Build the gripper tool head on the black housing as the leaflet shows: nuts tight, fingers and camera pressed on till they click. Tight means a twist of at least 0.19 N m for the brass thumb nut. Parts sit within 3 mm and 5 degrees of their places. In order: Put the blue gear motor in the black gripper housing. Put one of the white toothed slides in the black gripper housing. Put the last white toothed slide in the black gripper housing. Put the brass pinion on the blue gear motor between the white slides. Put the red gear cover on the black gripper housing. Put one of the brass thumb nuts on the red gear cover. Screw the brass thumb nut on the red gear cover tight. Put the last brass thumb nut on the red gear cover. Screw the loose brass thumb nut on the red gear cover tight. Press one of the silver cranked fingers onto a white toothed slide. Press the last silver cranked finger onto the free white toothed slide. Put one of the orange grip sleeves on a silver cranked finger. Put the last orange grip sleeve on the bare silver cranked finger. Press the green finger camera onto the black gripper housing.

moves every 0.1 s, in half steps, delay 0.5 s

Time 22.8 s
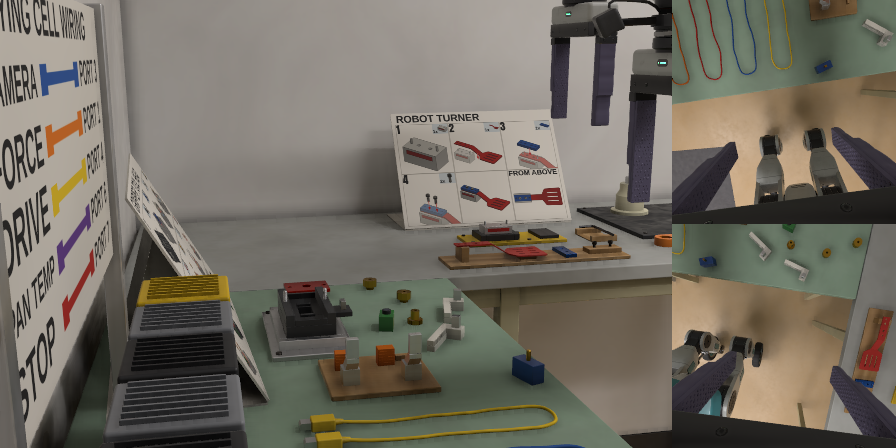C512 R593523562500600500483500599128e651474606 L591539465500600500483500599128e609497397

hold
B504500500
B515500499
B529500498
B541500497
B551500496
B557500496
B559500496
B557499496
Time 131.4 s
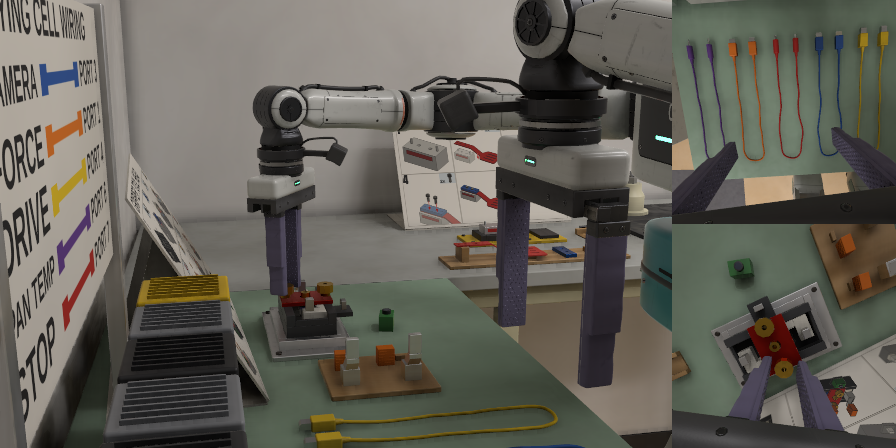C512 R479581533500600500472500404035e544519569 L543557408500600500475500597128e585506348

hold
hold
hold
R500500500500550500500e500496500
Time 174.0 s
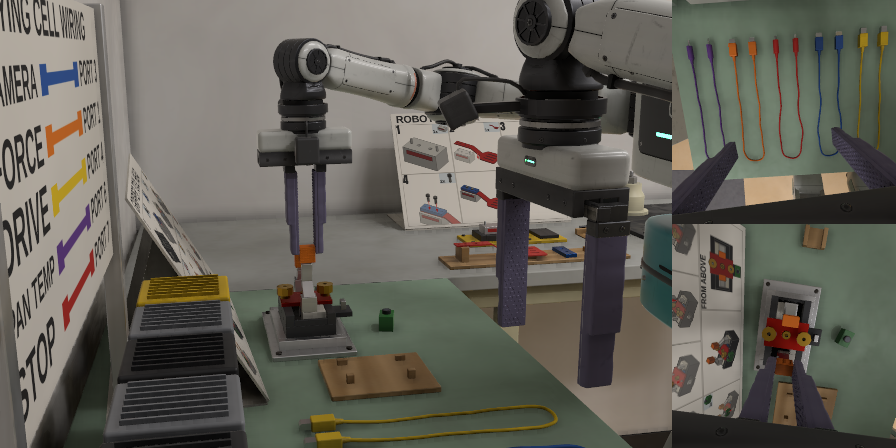C512 R487565527500600500599500517023e545513571 L543557408500600500475500597128e586505348

R500512500e501500502
R500512500e503498503
R500510500
hold
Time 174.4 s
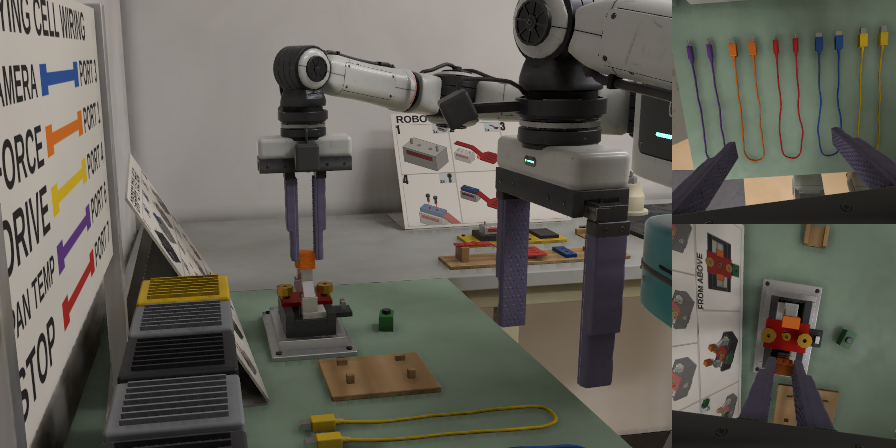C512 R487568527500600500599500517023e546514571 L543557408500600500475500597128e586505348

R500502500
hold
hold
R500502500500502500514
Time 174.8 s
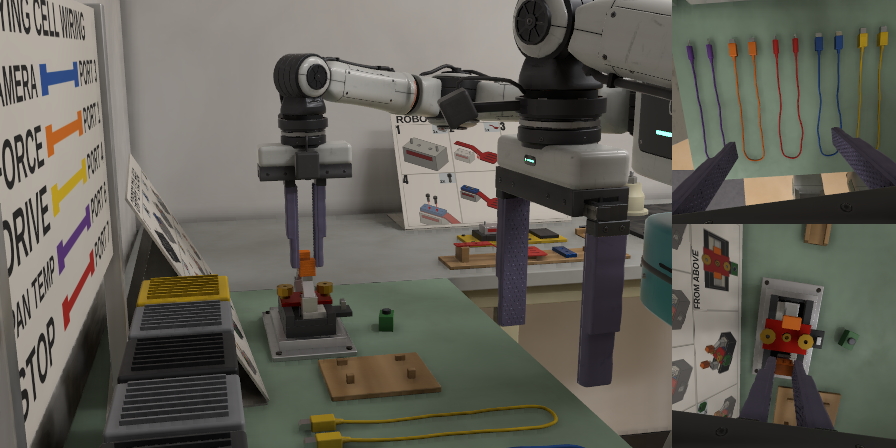C512 R487571527500600500599500517023e546515572 L543557408500600500475500597128e586505348

R500500500500502500512
R500500500500500500500
hold
hold
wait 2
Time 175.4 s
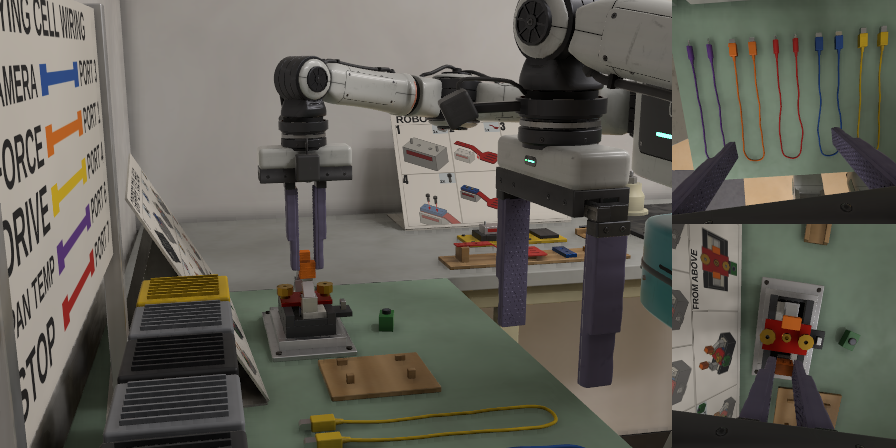C512 R487571527500600500599500516023e546515572 L543557408500600500475500597128e586505348

hold
hold
R500484500
R503468503500496500500
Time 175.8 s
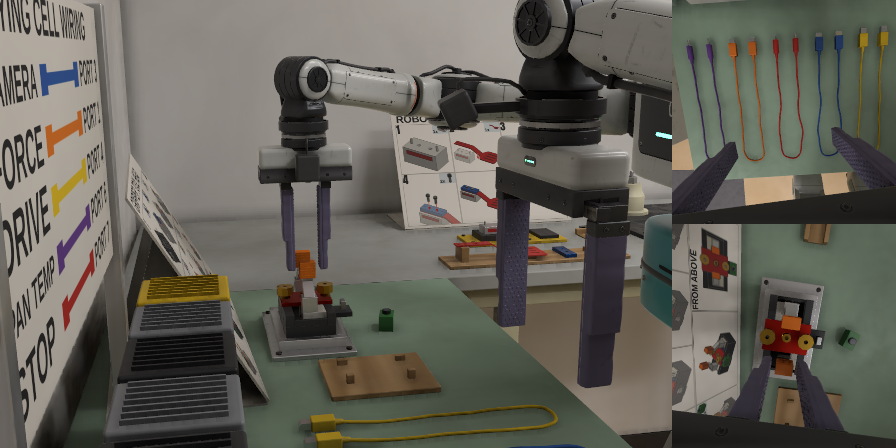C512 R487571527500600500599500516035e546515572 L543557408500600500475500597128e586505348

R523462510500474500500
R550468524500450500517
R581486538500432500500
R601508547500420500500
R603532547499414498500e571516580
R590552541501414497500e570516566
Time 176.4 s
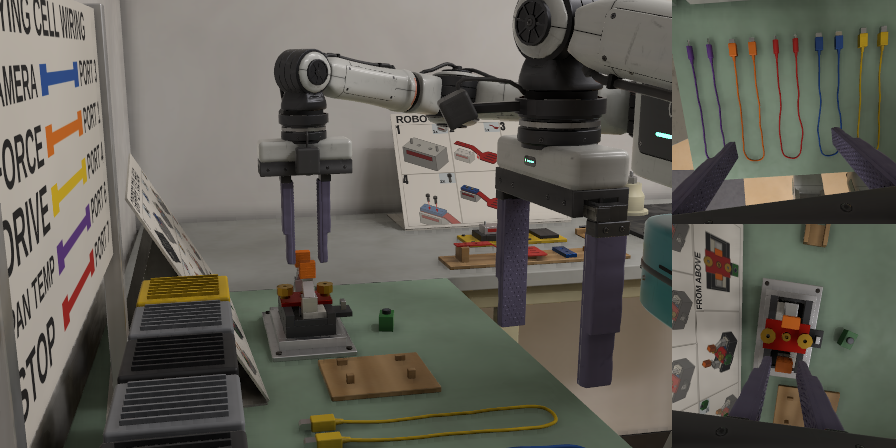C512 R487568527500600500599500517035e546514572 L543557408500600500475500597128e586505348

R557580526501416497500
R525598510500422496500
R507584502500444496500
R503558501500466500500
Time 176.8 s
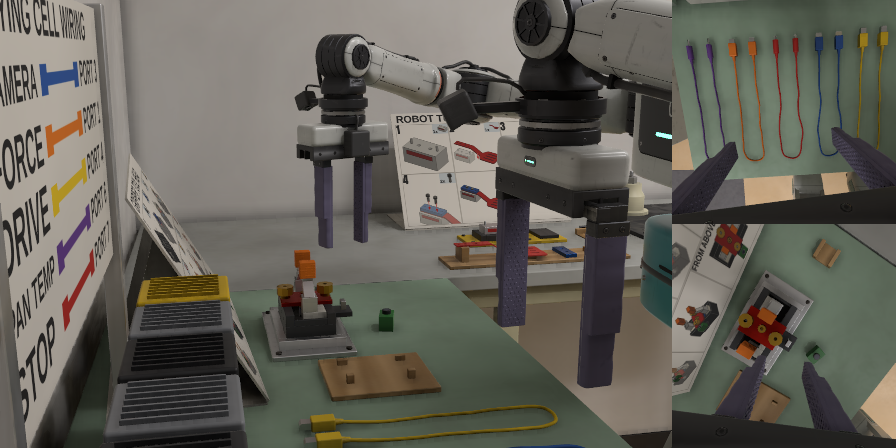C512 R503564535499600500579501561052e556514586 L543557408500600500475500597128e586505348

R500528500500484500500
R500508500500496500500
hold
R500500500500500500500
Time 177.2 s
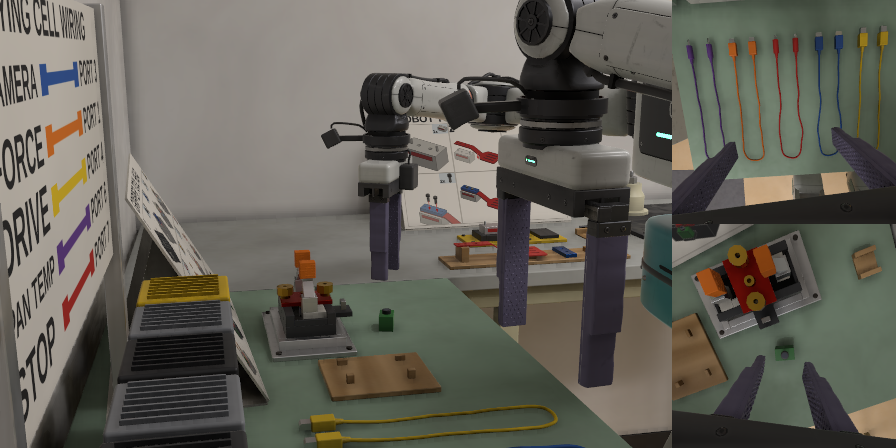C512 R516580540499600500527500596052e566520596 L543557408500600500475500597128e586505348

hold
R500502500
R500520500
R500538500
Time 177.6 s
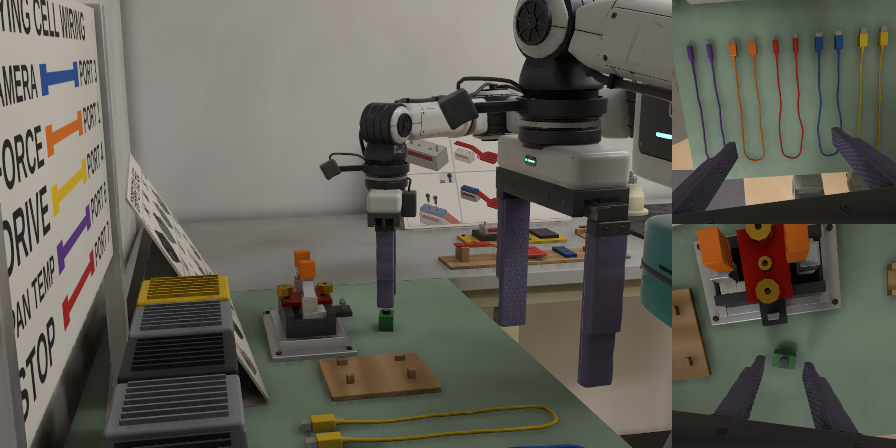C512 R516588540500600500511500599052e567522596 L543557408500600500475500597128e586505348

R501540502
R498532501
R500518500
hold
hold
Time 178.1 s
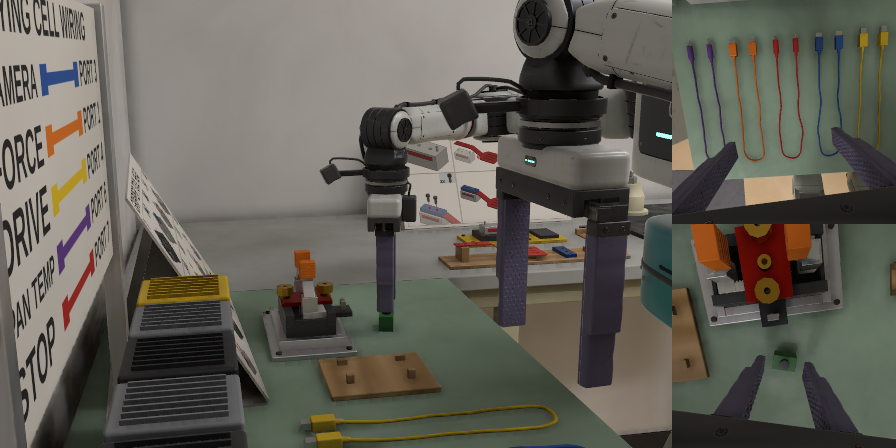C512 R516591540500600500511500599052e567523596 L543557408500600500475500597128e586505348

R500500500500500500470
hold
hold
hold
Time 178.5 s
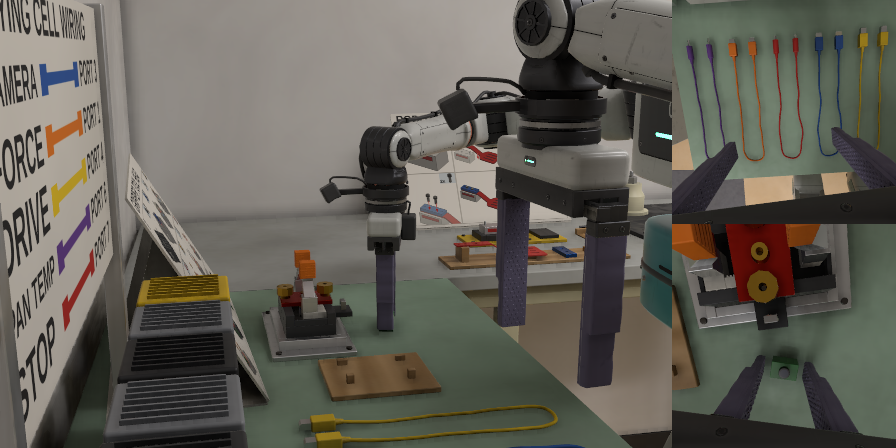C512 R516597541500600500511500599052e567525596 L543557408500600500475500597128e586505348

hold
hold
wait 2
R500482500500496500500
R496460500500492500500
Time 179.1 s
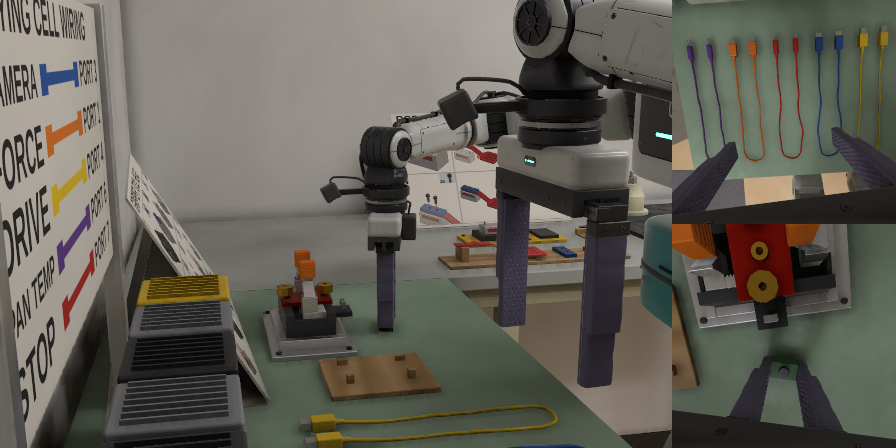C512 R516597541500600500511500599034e567526596 L543557408500600500475500597128e586505348

R484434497500484500500e486472492
R469420492500474500500
R443436485500472500500
R425464481500474500500
R441498486502480499500
R470520494501488502500
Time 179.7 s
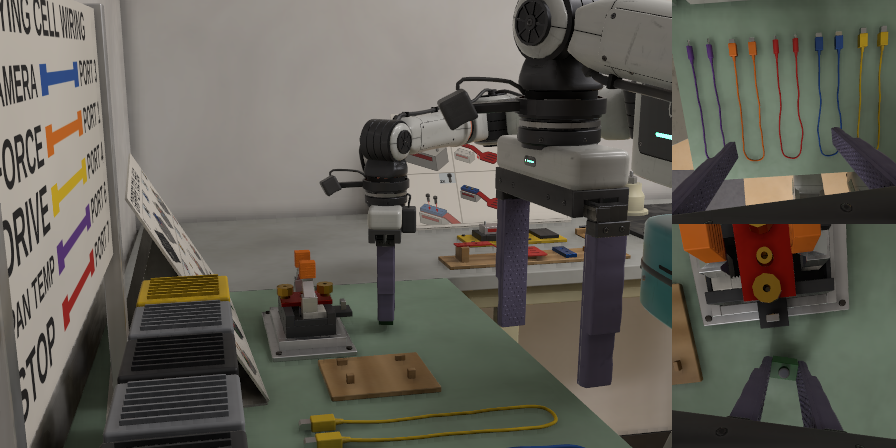C512 R516593541500600500508500600033e567524596 L543557408500600500475500597128e586505348

R489520500
hold
hold
hold
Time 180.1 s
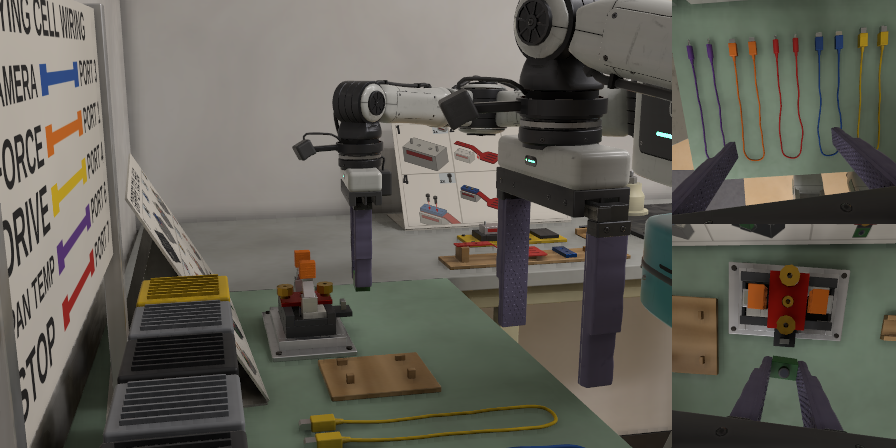C512 R505580538501600499488501599033e559520589 L543557408500600500475500597128e586505348

R500502500
R497504499
R495504498
R495506498
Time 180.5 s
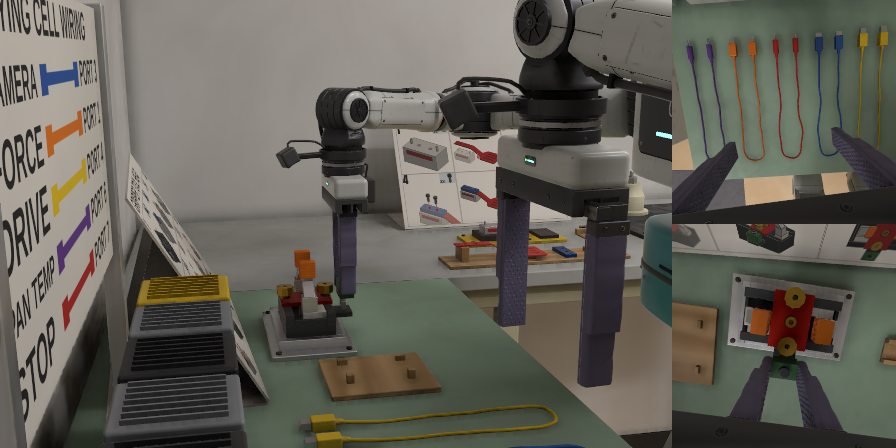C512 R501582537500600500483500599033e557521587 L543557408500600500475500597128e586505348

R497508499
R498510501
R500510500
R500510500
R500512500
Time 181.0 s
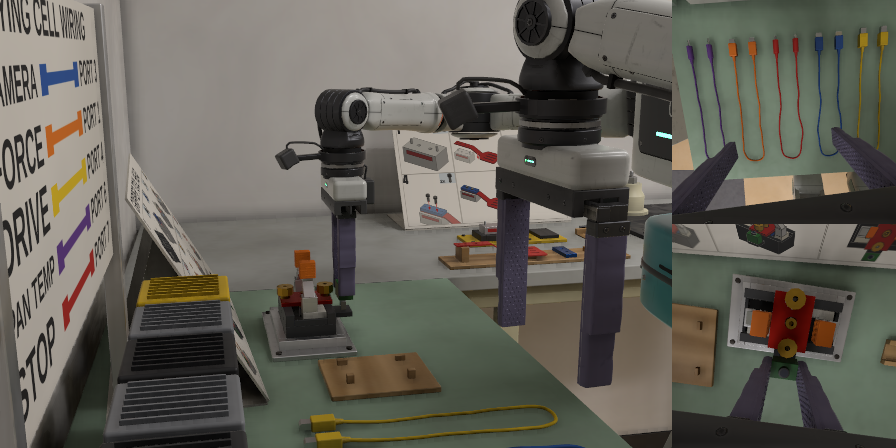C512 R500583537500600500483500599033e556521587 L543557408500600500475500597128e586505348

R500512500
R500510500
R500510500
R500510500
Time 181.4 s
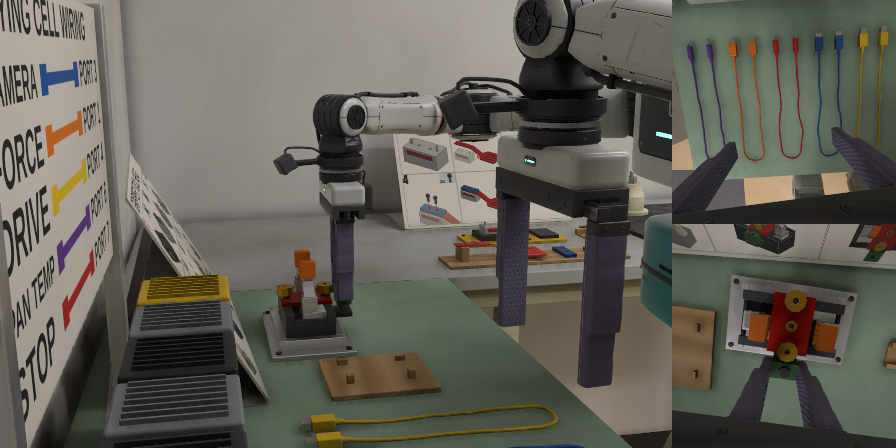C512 R500585537500600500483500599033e556522586 L543557408500600500475500597128e586505348

R500510500
hold
hold
R500502500
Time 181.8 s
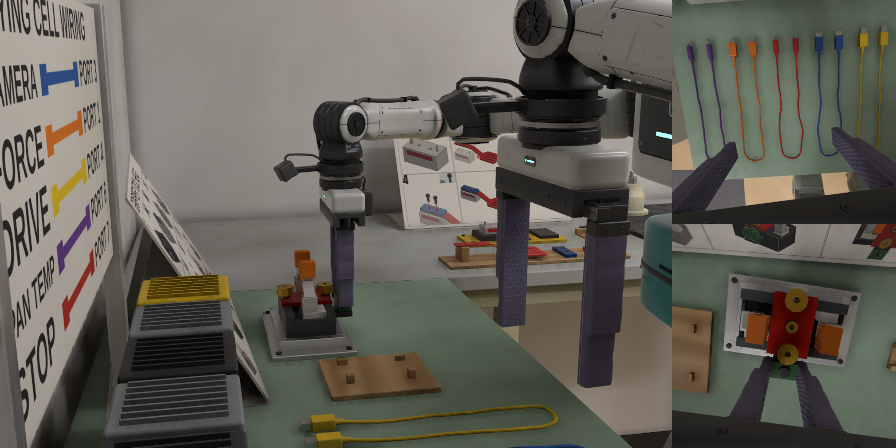C512 R500587537500600500483500599033e556523586 L543557408500600500475500597128e586505348

R500496500
hold
R500494500
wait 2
R500498500500500500514
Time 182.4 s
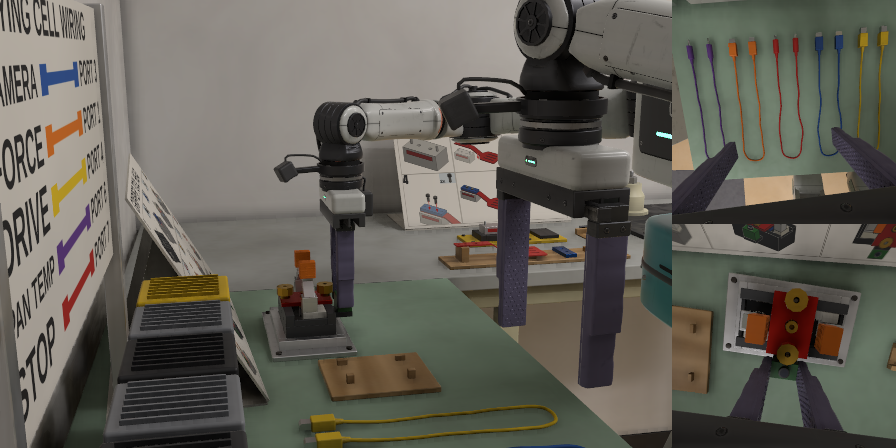C512 R500587537500600500483500599033e556523586 L543557408500600500475500597128e586505348

R500500500501500502511
hold
hold
hold
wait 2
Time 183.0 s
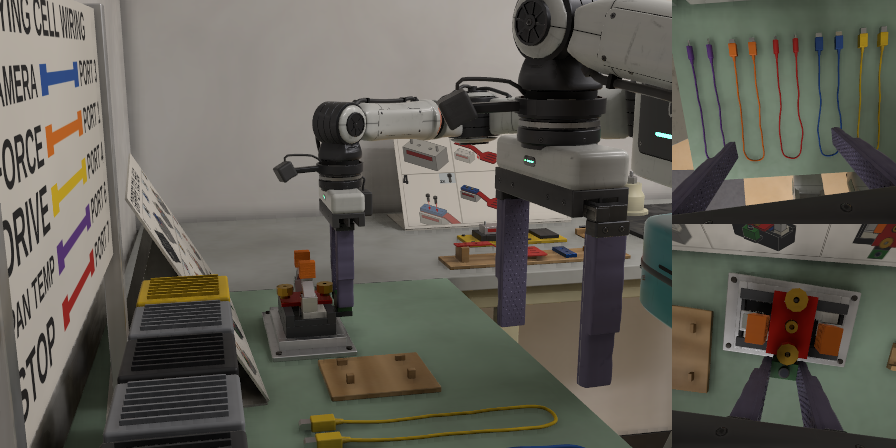C512 R500587537501600500483500599033e556523586 L543557408500600500475500597128e586505348

hold
hold
R500486500
R500472500
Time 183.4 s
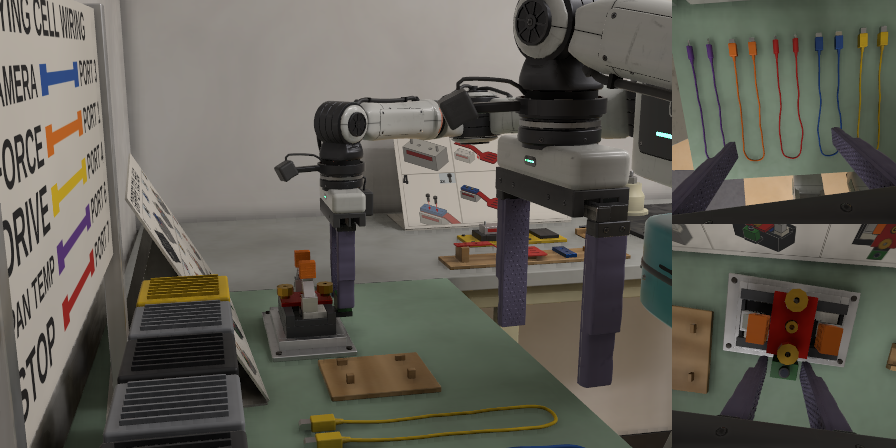C512 R500587537500600500483500599044e556523586 L543557408500600500475500597128e586505348

R502460499
R508454499499500498526e501476504
R530442499
R555430499500500500500
R575424500
R583426499
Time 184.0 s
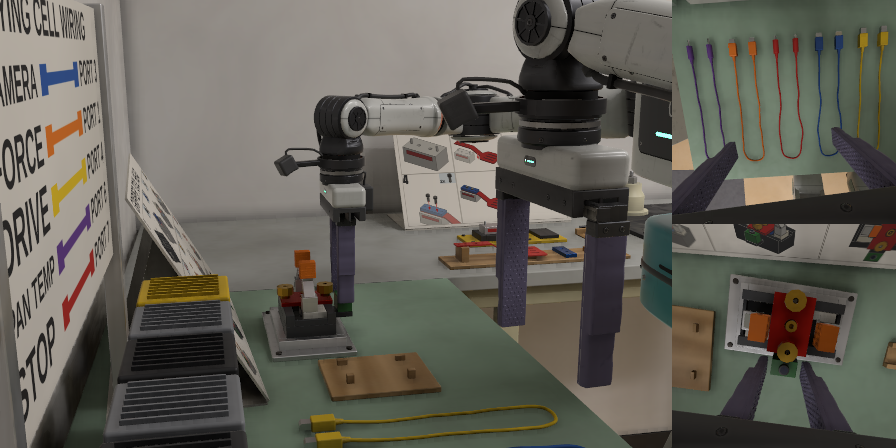C512 R500585537500600500483500599044e556522586 L543557408500600500475500597128e586505348

R585430498
R581436499
R562452500e521478516
R540470500e514476508
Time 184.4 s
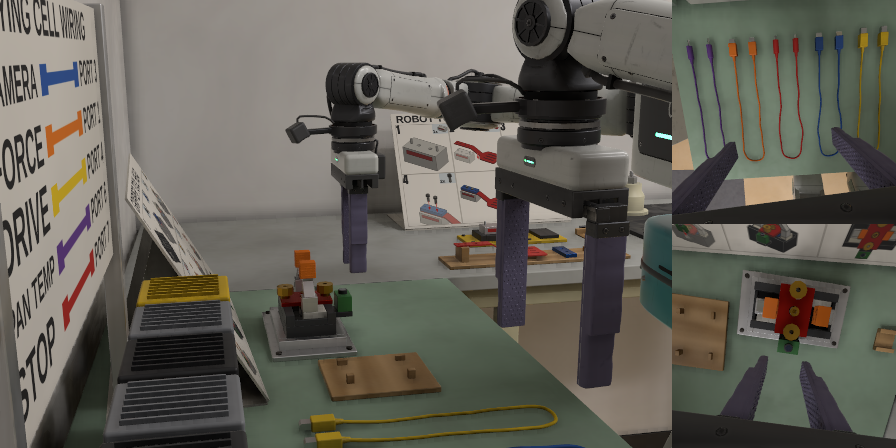C512 R506571536500600500483500599046e559516589 L543557408500600500475500597128e586505348

R521486499
hold
hold
hold
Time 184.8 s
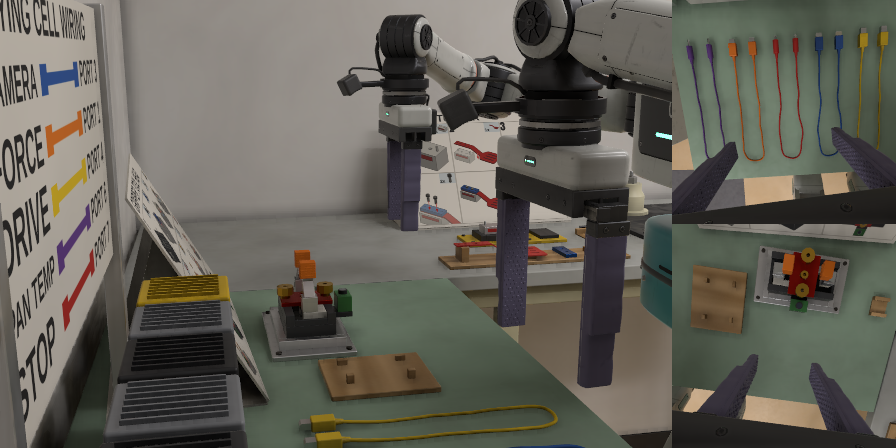C512 R522558536499600500483500599070e565512595 L543557408500600500475500597128e586505348

hold
hold
hold
hold
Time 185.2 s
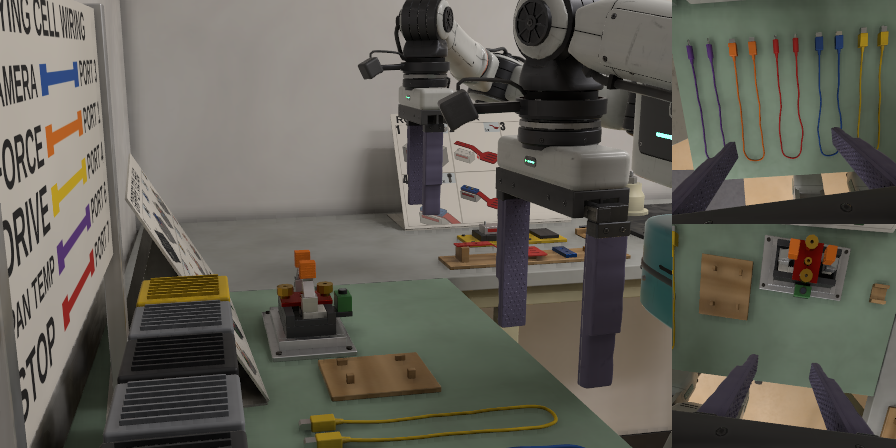C512 R530552536500600500483500599070e568509597 L543557408500600500475500597128e586505348

hold
hold
hold
hold
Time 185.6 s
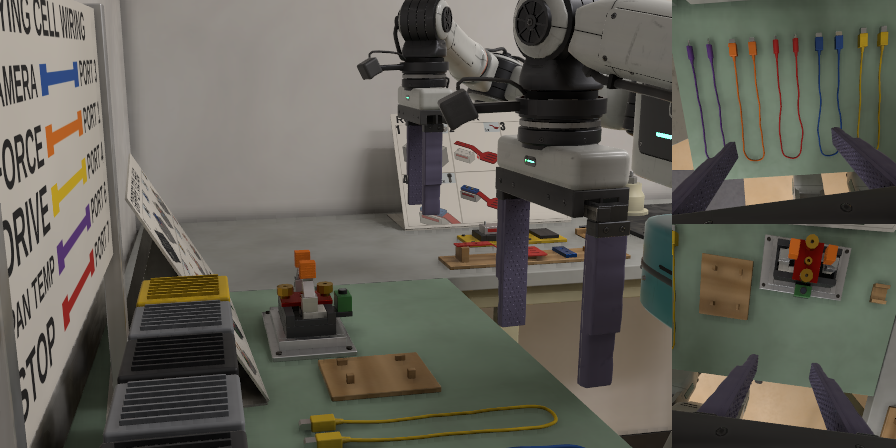C512 R530552536500600500483500599070e567509597 L543557408500600500475500597128e586505348

hold
hold
hold
hold
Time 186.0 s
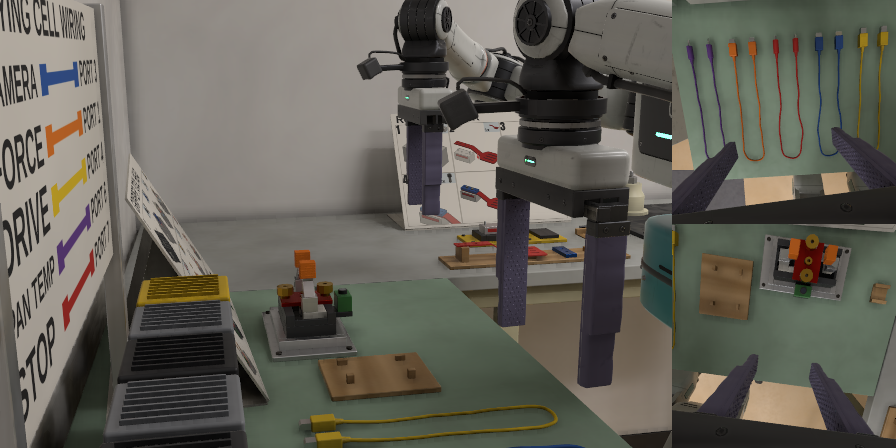C512 R530552536500600500483500599070e567509597 L543557408500600500475500597128e586505348

done
